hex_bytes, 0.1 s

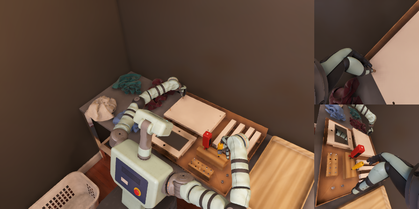R 249 1071 754, 0 100 -1, -7 1 100, 81, tips 13 -10 103, 18 89 104, 3 90 105. L 81 1269 1411, 0 100 0, -66 0 -76, 0, tips 12 -33 104, 18 -45 105, 3 -44 104. Base. Camera 1373, -6 69 72, 100 9 0

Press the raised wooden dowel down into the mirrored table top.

8008008008008008000008008008008008008008008008008017FA81A800800800FE3800800800800800800800800800800800800
